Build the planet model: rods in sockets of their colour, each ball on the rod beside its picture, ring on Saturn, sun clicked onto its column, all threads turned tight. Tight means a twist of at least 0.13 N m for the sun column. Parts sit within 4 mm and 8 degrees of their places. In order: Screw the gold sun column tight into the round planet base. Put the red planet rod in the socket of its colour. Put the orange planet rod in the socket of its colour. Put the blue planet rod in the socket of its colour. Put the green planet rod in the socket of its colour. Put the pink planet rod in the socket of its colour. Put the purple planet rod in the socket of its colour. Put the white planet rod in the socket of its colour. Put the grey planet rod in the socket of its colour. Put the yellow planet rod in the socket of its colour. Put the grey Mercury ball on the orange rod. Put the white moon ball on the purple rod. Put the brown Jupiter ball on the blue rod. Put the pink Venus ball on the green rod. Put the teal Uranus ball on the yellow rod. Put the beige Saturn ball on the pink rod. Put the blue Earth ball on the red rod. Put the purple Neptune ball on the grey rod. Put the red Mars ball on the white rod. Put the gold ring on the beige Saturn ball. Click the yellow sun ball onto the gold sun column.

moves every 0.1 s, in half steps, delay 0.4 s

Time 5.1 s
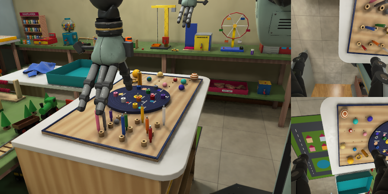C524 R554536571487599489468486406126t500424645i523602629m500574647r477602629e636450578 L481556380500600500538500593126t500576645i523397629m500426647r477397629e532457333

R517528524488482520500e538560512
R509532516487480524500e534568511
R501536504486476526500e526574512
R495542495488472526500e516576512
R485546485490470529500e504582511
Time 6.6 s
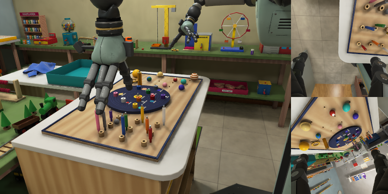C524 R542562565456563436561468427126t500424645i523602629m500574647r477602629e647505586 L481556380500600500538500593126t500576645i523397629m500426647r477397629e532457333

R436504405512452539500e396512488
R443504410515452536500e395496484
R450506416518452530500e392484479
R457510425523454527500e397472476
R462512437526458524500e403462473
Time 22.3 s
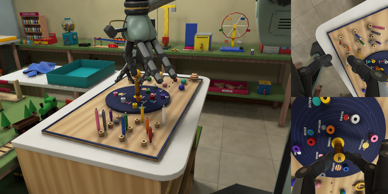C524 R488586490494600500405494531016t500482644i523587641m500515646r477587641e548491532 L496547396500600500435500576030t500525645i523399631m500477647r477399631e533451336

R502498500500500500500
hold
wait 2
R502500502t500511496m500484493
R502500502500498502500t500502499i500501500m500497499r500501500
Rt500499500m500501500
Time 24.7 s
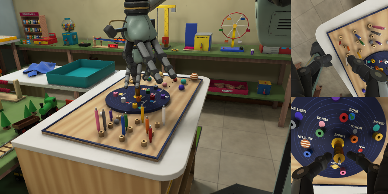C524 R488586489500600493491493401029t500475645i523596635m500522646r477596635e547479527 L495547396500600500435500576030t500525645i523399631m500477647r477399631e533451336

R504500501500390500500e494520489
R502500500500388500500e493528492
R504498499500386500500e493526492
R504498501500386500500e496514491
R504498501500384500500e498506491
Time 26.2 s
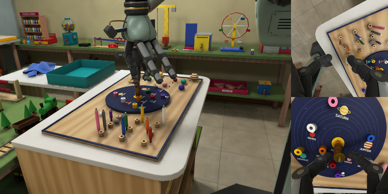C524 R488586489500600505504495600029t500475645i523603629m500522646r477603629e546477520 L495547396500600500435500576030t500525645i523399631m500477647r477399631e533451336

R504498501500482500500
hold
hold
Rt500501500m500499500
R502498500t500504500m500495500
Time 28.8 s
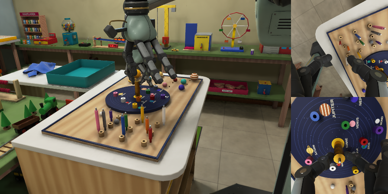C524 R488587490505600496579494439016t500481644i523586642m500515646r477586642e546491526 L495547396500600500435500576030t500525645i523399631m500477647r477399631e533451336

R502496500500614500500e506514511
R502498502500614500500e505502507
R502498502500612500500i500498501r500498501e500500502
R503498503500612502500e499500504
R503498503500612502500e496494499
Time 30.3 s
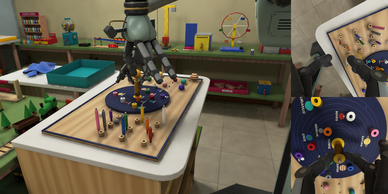C524 R488587489494600501409494541016t500481644i523583643m500515646r477583643e547492531 L495547396500600500435500576030t500525645i523399631m500477647r477399631e533451336

Rt500509497m500487495
Rt500499500m500499500
Rm500501500
R504498501500494500500
R504498501500474500500t500499500m500500499
R504498501500450500500m500501500
R504498501500422500500t500496500m500503500e500478500
R502498500500400500500m500503500
R502498500500390500500t500498500
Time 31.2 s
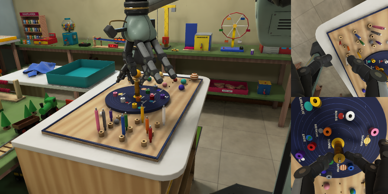C524 R488587489494600501408494538020t500479644i523583643m500518646r477583643e547492531 L495547396500600500435500576030t500525645i523399631m500477647r477399631e533451336

R504500501500386500500i500507496m500502500r500507496e499476494
R504498501500386500500i500512492m500502500r500512492
R502498500500384500500i500515489r500515489e496468479
R502498500500386500500i500513490r500513490
R504496501500388500500t500499500i500509493r500509493
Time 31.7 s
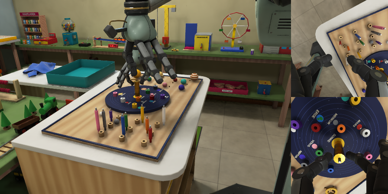C524 R488587489495600497406494466026t500476645i523583643m500520646r477583643e548487532 L495547396500600500435500576030t500525645i523399631m500477647r477399631e533451336

R504498501500386500500i500506495r500506495e495474466
R503498503500386500500
R504498501500388500500
R502498500500390500500e494496472
R502498500500388500500e493516484
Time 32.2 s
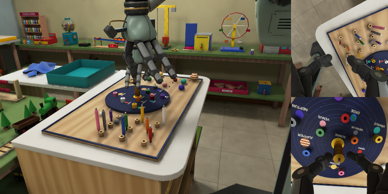C524 R488587489499600494485494401028t500476645i523599632m500522646r477599632e547478527 L495547396500600500435500576030t500525645i523399631m500477647r477399631e533451336

R504498501500386500500e492524488
R504500501500388500500e493526492
R504498501500386500500e494524491
R504498501500386500500e495520493
R504498501500384500500e496510489
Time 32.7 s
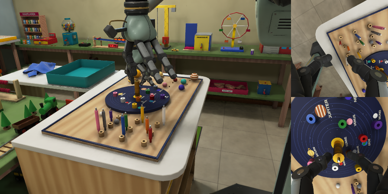C524 R488587489505600496585494447029t500475645i523602629m500522646r477602629e546475520 L495547396500600500435500576030t500525645i523399631m500477647r477399631e533451336

R502498500500386500500e498504491
R502498500500386500500e499504496
R504498501500386500500e499496494
R504498501500386500500e500494498
R502498500500386500500e503496507
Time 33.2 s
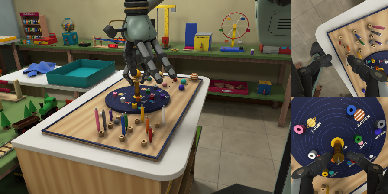C524 R488587489505600502587495550029t500475645i523602629m500522646r477602629e545479519 L495547396500600500435500576030t500525645i523399631m500477647r477399631e533451336

R504498501500388500500
R502498502500400500500
R502498502500414500500
R504498501498422500500
R503498503498428500500
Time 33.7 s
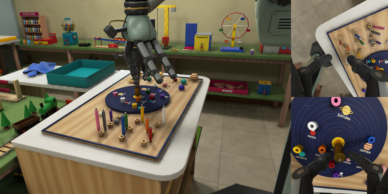C524 R488587489500600505498495600029t500475645i523602629m500522646r477602629e545478519 L495547396500600500435500576030t500525645i523399631m500477647r477399631e533451336

R503500503500454500500
R502498500500482502500
hold
hold
Rt500501500
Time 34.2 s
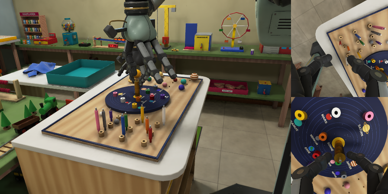C524 R488587489496600503433495574029t500475645i523602629m500522646r477602629e547471518 L495547396500600500435500576030t500525645i523399631m500477647r477399631e533451336

R502498502t500504500m500496500
R500498502500502500500
R502498500500506500500t500504500
R502500500500524500500t500504500m500496500
R502500500500548500500t500504500m500496500
R502498500500578500500t500499500m500496500
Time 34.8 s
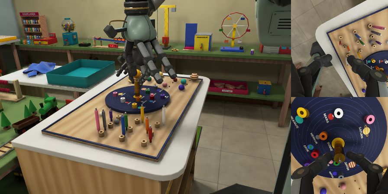C524 R488587489495600502428495569026t500477645i523602629m500521646r477602629e547470518 L495547396500600500435500576030t500525645i523399631m500477647r477399631e533451336

R502498500500602500500t500502499m500496499
R502498500500612500500t500509496i500497503m500486494r500497503
R504498501500614500500t500517494i500495504m500477489r500495504
R504498501500612500500t500518493i500494505m500474487r500494505
R504496501500612500500i500494505r500494505
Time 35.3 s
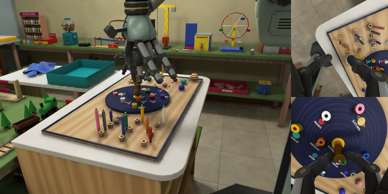C524 R487587489498600504465496594020t500479645i523602629m500517647r477602629e546474519 L495547396500600500435500576030t500525645i523399631m500477647r477399631e533451336

R504496499500612500500i500494505r500494505
R504498499500612500500i500493505r500493505
R504498499500614500500i500493504r500493504e500524500
R504496499500614500500i500493504r500493504e500506502
R504496499500612500500i500493504r500493504e501504504
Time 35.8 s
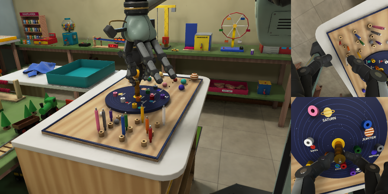C524 R487587490503600503566496575017t500482644i523596634m500516646r477596634e545483521 L495547396500600500435500576030t500525645i523399631m500477647r477399631e533451336

R502498498500614500500i500493504r500493504e500508508
R502496500500614500500i500493504r500493504
R502496500500614500500i500493504r500493504
R502498500500612500500e503516517
R502498500500608500500
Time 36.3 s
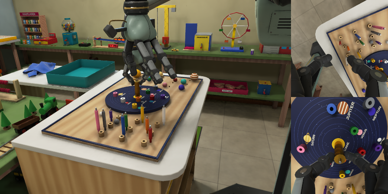C524 R488587489506600498599494490017t500482644i523587640m500516646r477587640e545488523 L495546396500600500435500576030t500525645i523399631m500477647r477399631e533451336

R502496500500608500500e505502513
R502496502500610500500
R500498502500608500500e508514512
R502498502500610500500e504506509
R502496502502608500500e503502507
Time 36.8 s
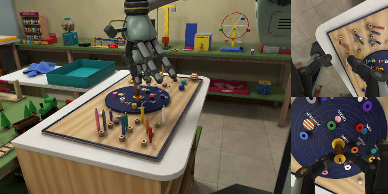C524 R488587489502600493530493405017t500482644i523578645m500516646r477578645e547493529 L496547396500600500435500576030t500525645i523399631m500477647r477399631e533451336

R501496504502608500500e502502502 Le497500503
R501496504500608500500e500496498
R501498504500610502500e497488495
R504498501500600502500e496478491
R504498501500588500500
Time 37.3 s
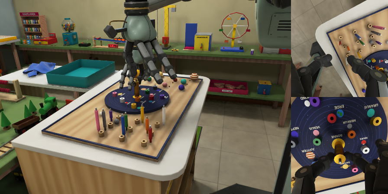C524 R488587489497600495435494424016t500482644i523578645m500516646r477578645e548494533 L496547396500600500435500576030t500525645i523399631m500477647r477399631e533452336

R503496503500580500500e494506491
R505496503500578500500
R505496503500560500500
R504496501500528500500
hold
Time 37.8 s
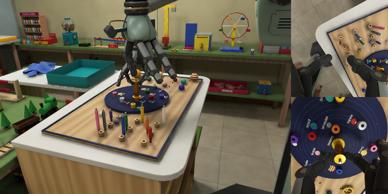C524 R487587489494600499400494506016t500482644i523578645m500516646r477578645e548492532 L495547396500600500435500576030t500525645i523399631m500477647r477399631e533451336

R504496501500500500500
hold
Rt500508497m500486495
Rt500501500m500499500
Rt500499500m500501500
R504498501
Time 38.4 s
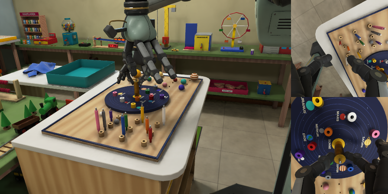C524 R487587490495600501408495540017t500482644i523578645m500516646r477578645e547494531 L495547396500600500435500576030t500525645i523399631m500477647r477399631e533451336

R504498501500486500500t500499499m500500499
R504498501500464500500m500500499
R502498500500438500500t500496500m500502500
R502498500500410500500t500497500e498478500
R504498501500392500500m500502500
R504498501500388502500i500512493m500502500r500512493e500470498
R504498501498386500500t500498501i500517490r500517490
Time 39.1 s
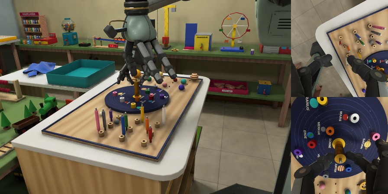C524 R487587490495600501405495532021t500480644i523578645m500519646r477578645e548493531 L495547396500600500435500576030t500525645i523399631m500477647r477399631e533451336

R504498501500388500500i500518489r500518489
R502500500500386500500i500513491m500501500r500513491e496474481
R502498500500386500500i500509493r500509493
R503498503500386500500i500506495r500506495
R504498501500388500500e495470466
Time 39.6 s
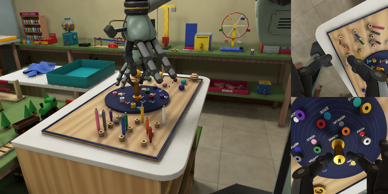C524 R487587489496600495422494437027t500477644i523586641m500522646r477586641e548486531 L495547396500600500435500576030t500525645i523399631m500477647r477399631e533451336

R504498501500388500500i500502498r500502498
R502498500500386500500
R502498500498388500500e495500476
R502498500498388500500e495514487
R504500501500388500500e494524491
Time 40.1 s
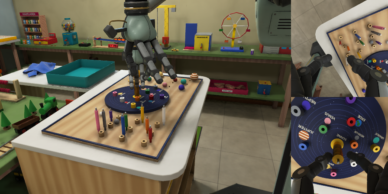C524 R488587489501600494517493402029t500476645i523601630m500523646r477601630e547478525 L495547396500600500435500576030t500525645i523399631m500477647r477399631e533451336

R504498501500386502500e494524491
R504498501500386500500e494522489
R504498501500386500500e496516491
R504498501500386500500e498504491
R504498501500388500500e499498494
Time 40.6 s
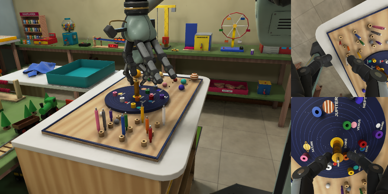C524 R488587489505600497594494467029t500476645i523602629m500523646r477602629e545478519 L495547396500600500435500576030t500525645i523399631m500477647r477399631e533451336

R504498501500386500500e499498494
R502498500500388500500e500502500
R502498500500388502500e501498504
R504498501500388500500e502492502
R503498503500396500500
